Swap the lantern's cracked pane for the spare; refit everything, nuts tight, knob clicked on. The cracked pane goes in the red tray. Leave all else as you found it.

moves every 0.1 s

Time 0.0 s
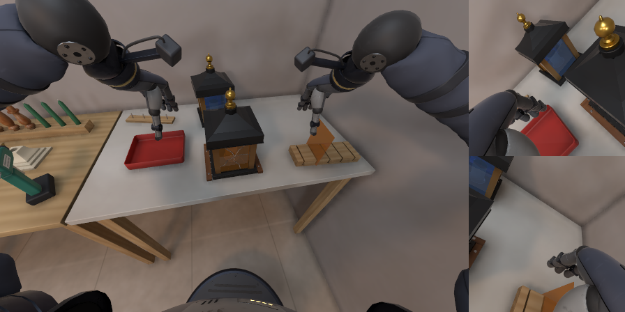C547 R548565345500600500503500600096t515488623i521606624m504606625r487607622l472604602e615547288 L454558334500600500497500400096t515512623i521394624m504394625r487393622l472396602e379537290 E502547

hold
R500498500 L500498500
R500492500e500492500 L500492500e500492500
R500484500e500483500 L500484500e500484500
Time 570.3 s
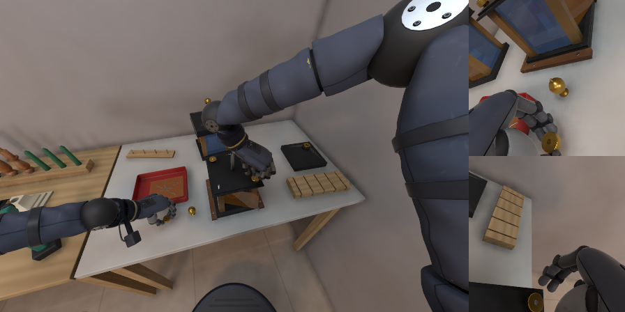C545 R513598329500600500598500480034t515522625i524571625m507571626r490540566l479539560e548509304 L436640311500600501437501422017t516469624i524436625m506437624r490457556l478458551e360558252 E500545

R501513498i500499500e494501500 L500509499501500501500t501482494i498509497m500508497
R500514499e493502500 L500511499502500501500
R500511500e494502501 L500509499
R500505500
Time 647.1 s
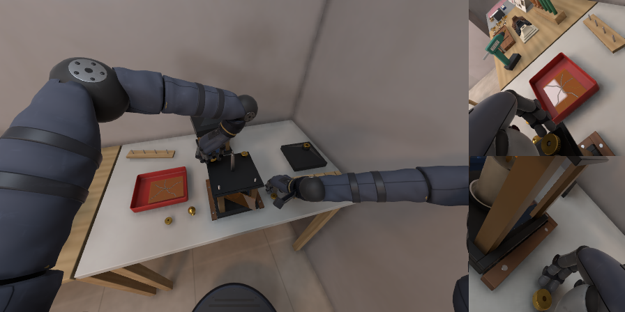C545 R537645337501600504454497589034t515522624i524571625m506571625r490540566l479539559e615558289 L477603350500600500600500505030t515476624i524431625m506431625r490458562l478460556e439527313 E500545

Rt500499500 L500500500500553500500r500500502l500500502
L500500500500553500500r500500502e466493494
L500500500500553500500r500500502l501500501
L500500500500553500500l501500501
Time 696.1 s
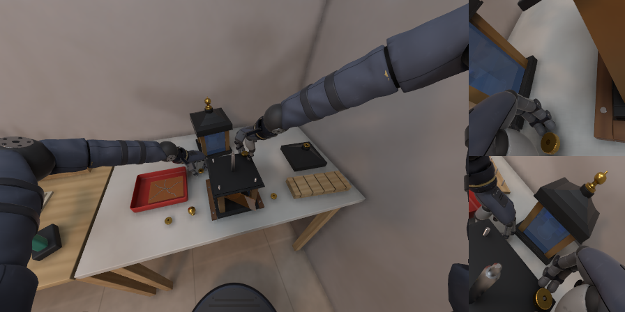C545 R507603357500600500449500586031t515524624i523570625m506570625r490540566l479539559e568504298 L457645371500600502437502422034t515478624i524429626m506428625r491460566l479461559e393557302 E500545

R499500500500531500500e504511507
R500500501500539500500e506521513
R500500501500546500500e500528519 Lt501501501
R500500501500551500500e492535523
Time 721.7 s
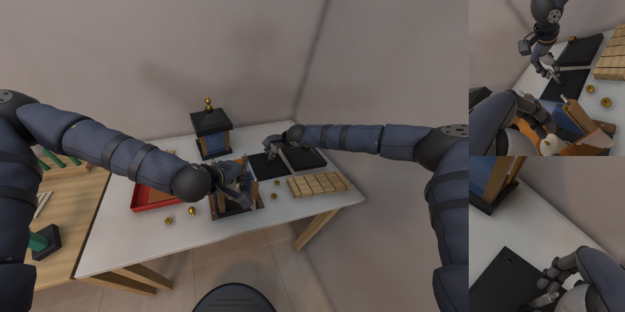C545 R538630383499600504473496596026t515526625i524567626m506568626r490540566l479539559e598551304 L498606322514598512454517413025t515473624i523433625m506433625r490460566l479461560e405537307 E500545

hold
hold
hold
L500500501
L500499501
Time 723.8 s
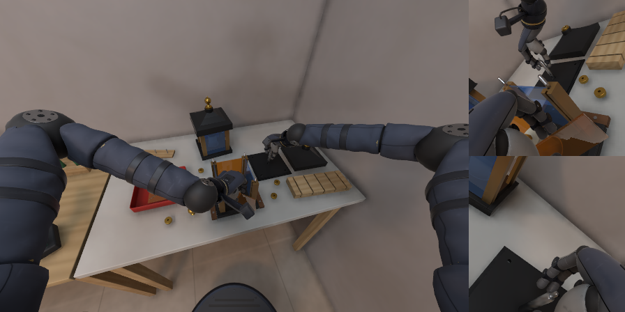C545 R538629383499600504473496596026t515526625i524567626m506568626r490540566l479539559e598551304 L500620324514598513454518413022t515472624i523435625m506435625r490460566l479461560e408547311 E500545

Li500505500m500504500
Lt500496500i500505500m500504500
Lt500497500i500505500m500504500
Lt500497500i500505500m500504500
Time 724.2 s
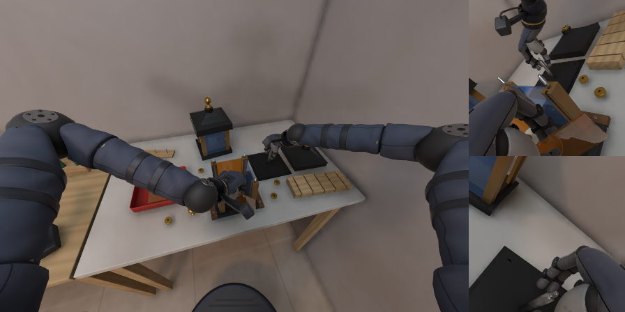C545 R538629383499600504473496596026t515526625i524567626m506568626r490540566l479539559e598551304 L500620324514598513454518413011t516467624i523441626m506440625r490460566l479461560e408547311 E500545

Lt499496500i500505500m500504500
Li500505500m500504500
Lt500496500i500506500m500504500
Lt500496500m500505500
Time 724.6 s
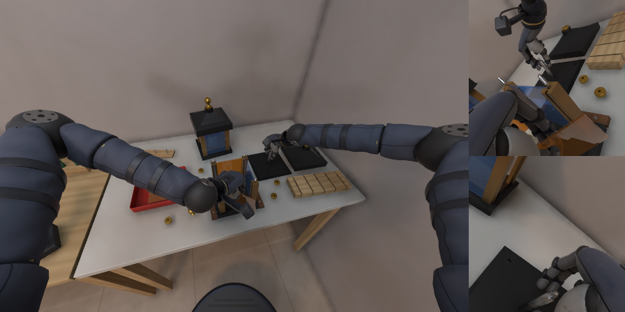C545 R538629383499600504473496596026t515526625i524567626m506568626r490540566l479539559e598551304 L500620324514598513454518413002t515463624i524447626m506445625r490460566l479461560e408547311 E500545

Lt500496500m500505500
Lt501492497i499506497m500503498
Lt504472487i496516493m499511493r500500498l500500498
Lt507457472i493524487m498519487r500500497
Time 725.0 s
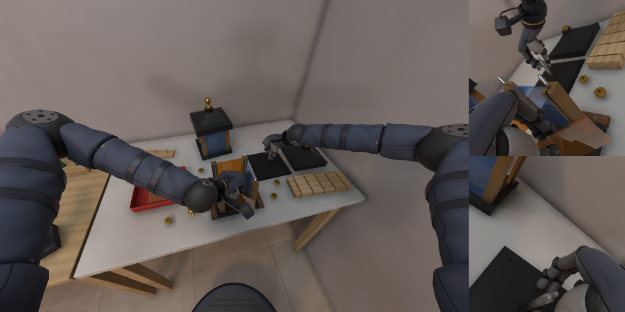C545 R538629383499600504473496596026t515526625i524567626m506568626r490540566l479539559e598551304 L500620324514598513454518413000t515460624i524449625m507447624r490460565l479461559e408547311 E500545

Lt508453467i492526485m497522485l501500497
Li491526485m497523485r500500497
Lr500500497l501499498
Li491527485l500500498
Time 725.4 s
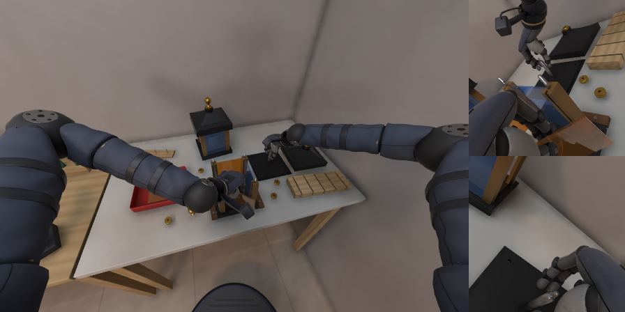C545 R538629383499600504473496596026t515526625i524567626m506568626r490540566l479539559e597551304 L500620324514598513454518413000t515459623i524449625m506447624r490460561l479460556e408547311 E500545

Lr500500497l500500498
hold
L500496499r500499497l500499498
L501491498
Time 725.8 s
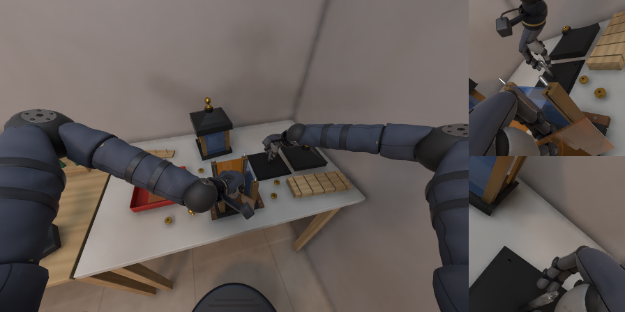C545 R538629383499600504473496596026t515526625i524567626m506568626r490540566l479539559e598551304 L500619324514598513454518413000t514460623i524450626m506447625r491459558l479460553e408547310 E500545

L501486498
L502483498t509454468m498523484r499499498l500499498
L501480498
L501477497e500480497
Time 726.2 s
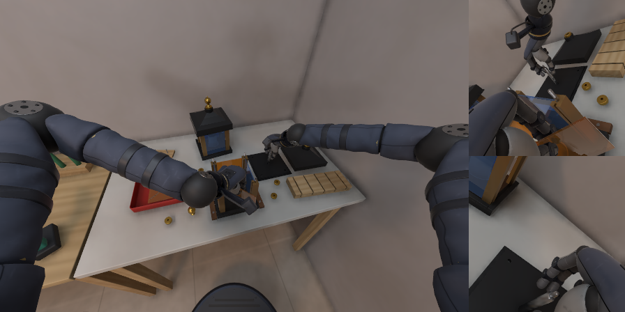C545 R538629383499600504473496596026t515526625i524567626m506568626r490540566l479539559e597551304 L501611323514598513455518413000t514460623i524450626m506447624r490458556l478459551e408543310 E500545

L501474498i491526484r500498499e499477496
L502472498e499478495
L501470499e497479493
L500468499e496476491
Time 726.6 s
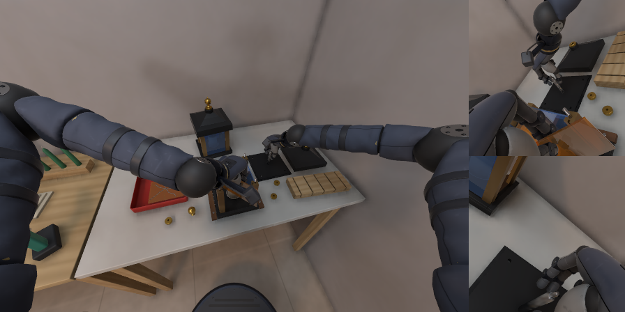C545 R538630383499600504473496596026t515526625i524567626m506568626r490540566l479539559e597551304 L501602322514598513455518413000t514460623i524450625m506447624r490457556l478458551e407534308 E500545

L500467500e495474489
L500466500
L500466500
L500466500
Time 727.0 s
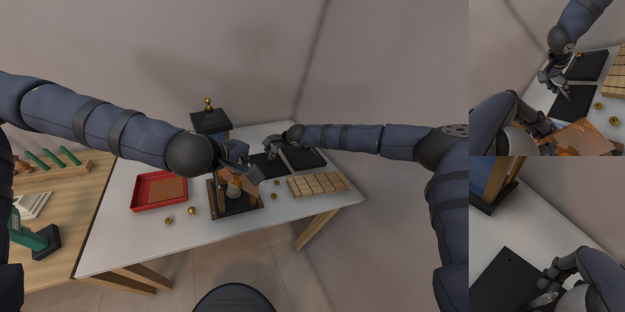C545 R538630383499600504473496596026t515526625i524567626m506568626r490540566l479539559e597551304 L501585322514598513455518413000t514460623i524450625m506447624r490457556l478458551e405524303 E500545

L500466500
L500467500499500500500e495481488
L498472501497497497500e493486488
L496478503495494494500
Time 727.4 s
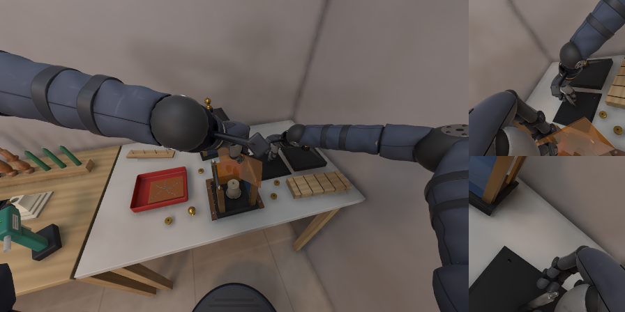C545 R538630383499600504473496596026t515526625i524567626m506568626r490540566l479539559e597551304 L501573322516598511457517411000t514460623i524450625m506447624r490457556l478458551e402517298 E500545

L494485505493491491500
L492489507491489488500
L491493507490487486500
L490495507491486485500
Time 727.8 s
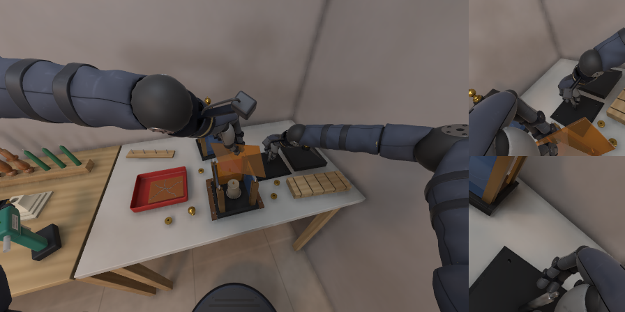C545 R538630383499600504473496596026t515526625i524567626m506568626r490540566l479539559e598551304 L498568325533595502476511404000t514460623i524450625m506447624r490457556l478458551e396519295 E500545

L491496507492485484500t510454468i491527484
L491496506493486483500
L491496505493486483500e482513492
L490496506494486482500e483513491
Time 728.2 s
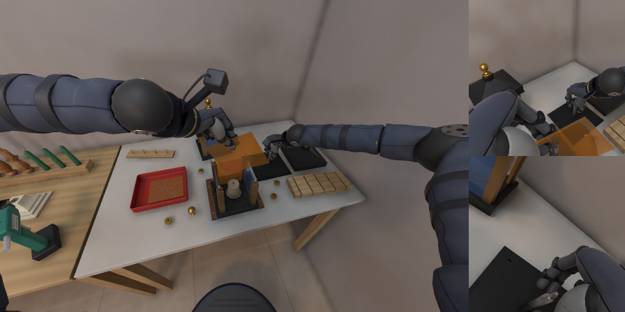C545 R538630383499600504473496596026t515526625i524567626m506568626r490540566l479539559e598551304 L495566327555584502499503400000t514459623i524450625m506447624r490457556l478458551e389525292 E500545

L490496505496486482500e483514491
R500498500 L491497504497487483500
R500488500 L495498503498491489500
R500476500e503486497
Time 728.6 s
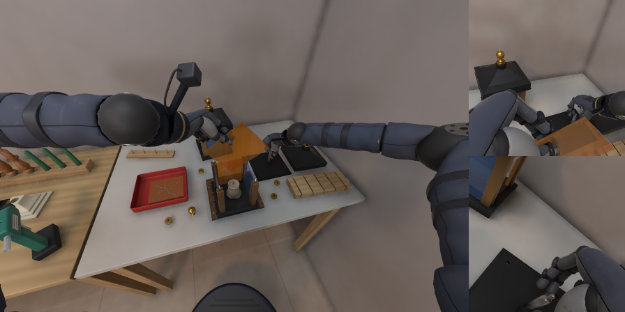C545 R539627383499600504473496596026t515526625i524567626m506568626r490540566l479539559e598550304 L493565329570571509515498401000t514459623i524450625m506447624r490457556l478458551e383531289 E500545

R501471500e503481496
R501470498t500499500i500501500m500501500
R498467492498501503500
R494463485497503506500
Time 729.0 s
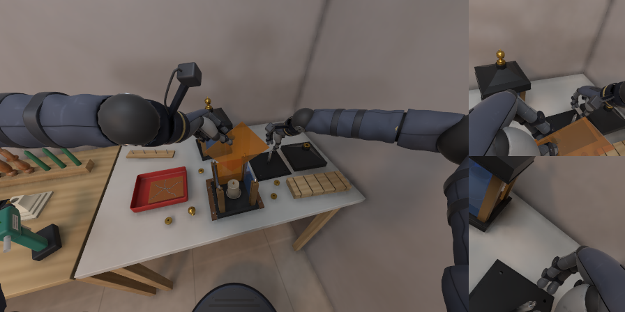C545 R538613381496600503474497597028t515525625i524568626m506568626r490540566l479539559e600543302 L493565329569571509515498401000t514459623i524450625m506447624r490457556l478458551e383531289 E500545

R492462476496504510500
R490460470495505513500e519485481
R489460466494506514500e518484480
R489460465494506514500
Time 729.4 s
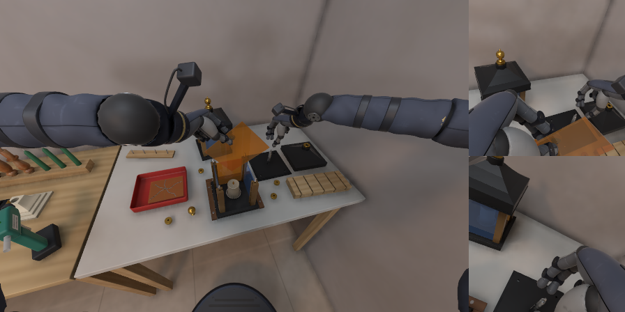C545 R533596368478597497483499598028t515525625i524568626m506569626r490540566l479539559e607537294 L493565330569572509514498401000t514459623i524450625m506447624r490457556l478458551e383531290 E500545

R488460466495506514500
R488460466495506514500 Lt511455468i491528483
R489460465495506515500
R489460465496505515500e516492477
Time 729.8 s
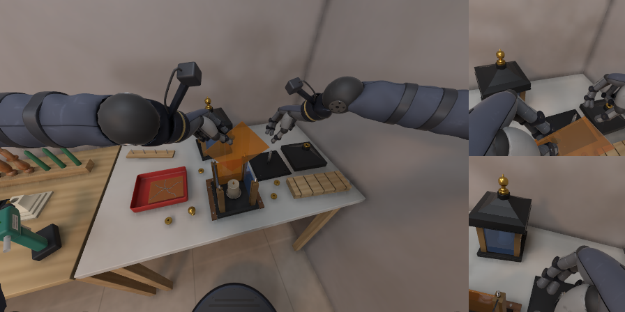C545 R527579353457590494491502600028t515525625i524568626m506569626r490540566l479539559e615534285 L493565330569572509514498401000t515459623i524450626m506447624r490457556l478458551e383531290 E500545

R489460465497505515500
R488460465497506515500
R488461465497506515500
R488462467497505515500
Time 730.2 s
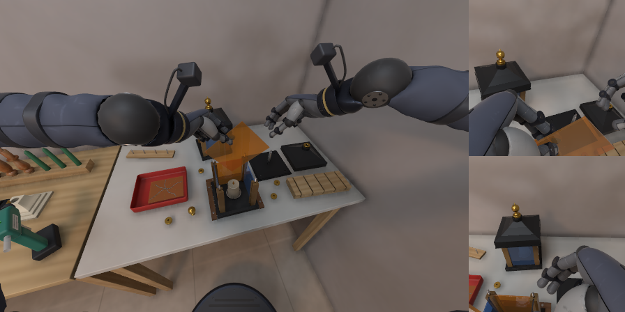C545 R522561338438579496499505600028t515525625i524568626m506569626r490540566l479539559e621532276 L493565330569572509514498401000t515459623i524450626m506447624r490457556l478458551e383531290 E500545

R490468471498504513500
R492475478499503510500
R496486488499502505500
R498495496
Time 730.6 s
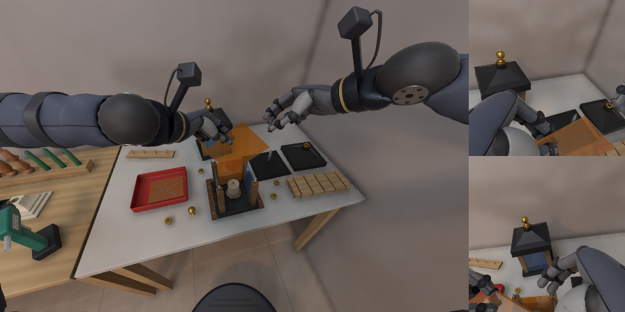C545 R519552331429571498503506600028t515525625i524568626m506569626r490540566l479539559e623531271 L493565330569572509514498401000t515459623i524450626m506447624r490457556l478458551e383531290 E500545

hold
hold
R495507499499502501500
R489513497498503502500e495495506
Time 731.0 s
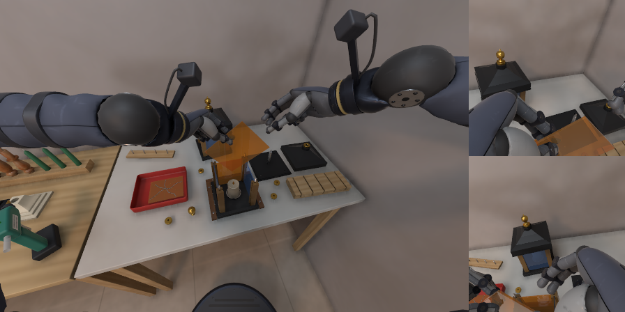C545 R518553331429570498504507600028t515525625i524568626m506569626r490540566l479539559e623531272 L493565330569572509514498401000t515459623i524450626m506447624r490457556l478458551e383531290 E500545

R486515496497503501500
R487514497498503501500
R488514499
R489512500
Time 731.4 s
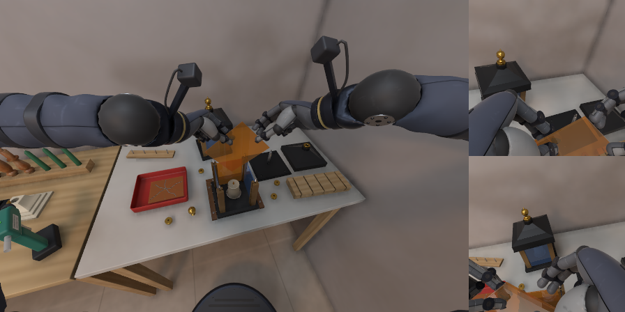C545 R512560330428569499508510599028t515525625i524568626m506569626r490540566l479539559e620529276 L493565330569572509514498401000t515459623i524450626m506447624r490457556l478458551e383531290 E500545

R489510499
R489509499
R493506500
hold
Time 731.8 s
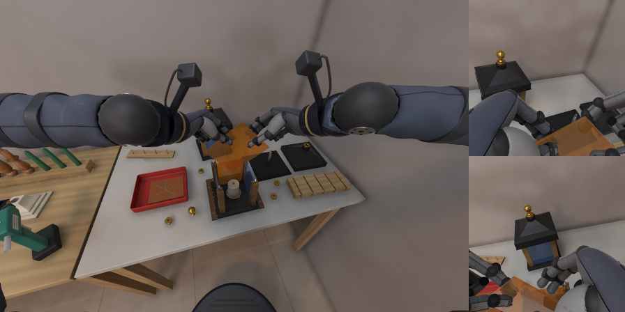C545 R508564329428569499508510599028t515525625i524568626m506569626r490540566l479539559e618529279 L493565329569572509514498401000t515459623i524450626m506447624r490457556l478458551e383531290 E500545

Li491529482
Rt500505500i500494500m500495500
Rt500506500i500493500m500494500
Rt500506500i500493500m500494500
